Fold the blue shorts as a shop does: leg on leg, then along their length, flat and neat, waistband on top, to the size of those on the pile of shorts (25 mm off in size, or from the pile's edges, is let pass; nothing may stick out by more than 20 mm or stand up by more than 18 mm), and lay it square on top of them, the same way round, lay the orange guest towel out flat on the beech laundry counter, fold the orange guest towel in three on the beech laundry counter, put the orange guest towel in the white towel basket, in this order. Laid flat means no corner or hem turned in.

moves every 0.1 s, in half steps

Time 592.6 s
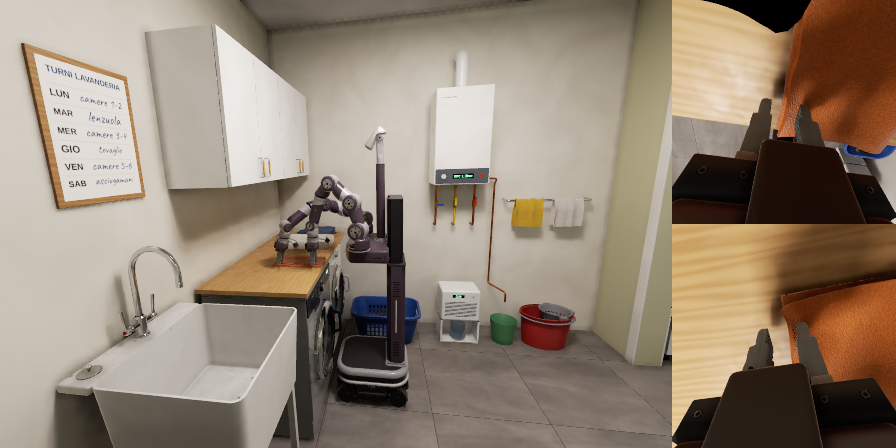C511 R408645690476597504518500598029e478560716 L463645680500600500518500598028e492525670

R499490486500500500507 L501492484500500500508
R501486490 L500486492
R504482496500498500506 L501480496500500500506
R504474498 L503474497
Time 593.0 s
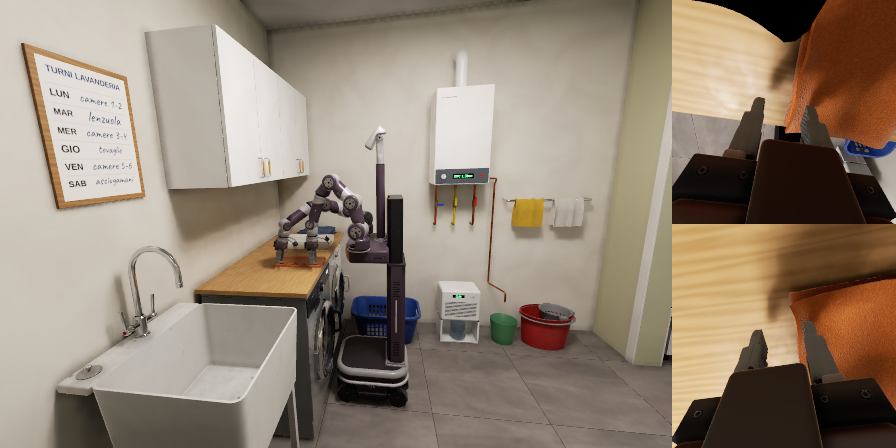C511 R408642688477597505517500599042e479560715 L462642678500600500518500598042e493524668

R503468500499500501507 L503470497500500500507
R503466500 L501466499
R503466500500500500507 L501466499499498499506
R504472498 L501470499
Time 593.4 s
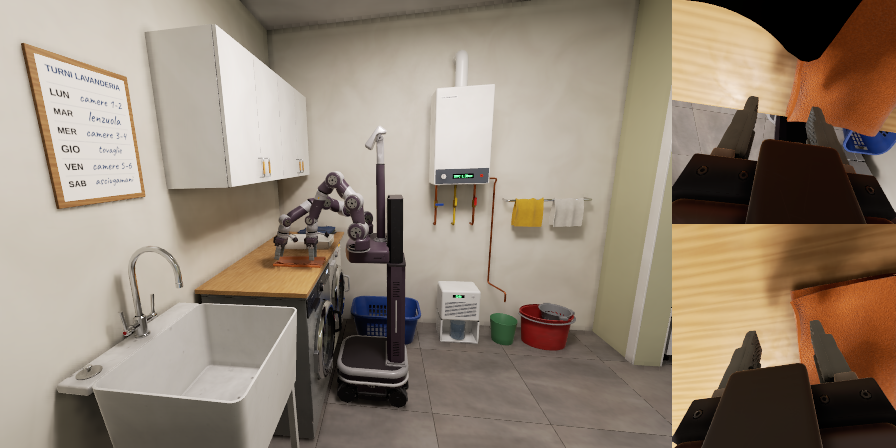C511 R408636687476597504517500599056e480557715 L462636678500600500517500599055e498520666

R503476500 L500476500499500501500
R504486501 L501486501
hold
hold
hold
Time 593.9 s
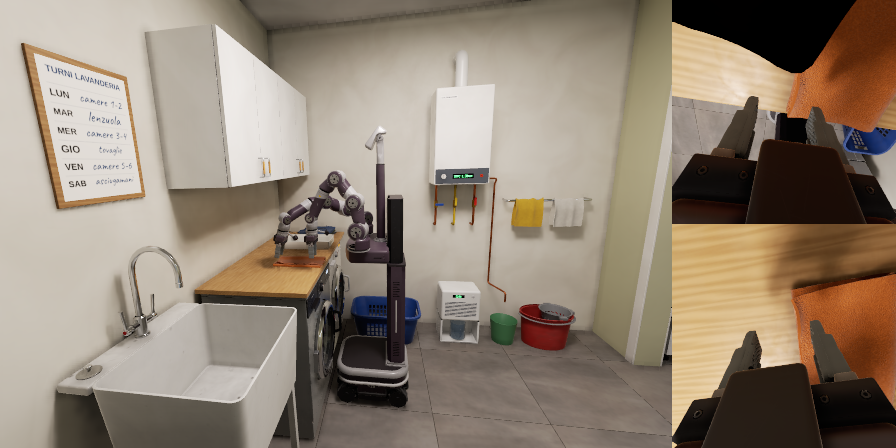C511 R408633687476597504517500599056e481556715 L462633678500600500517500598055e501519665

R501498501
R501498501500500500486 L504500501500500500486
R500504506 L504506504
R499512510500500500485 L506512508500500500484
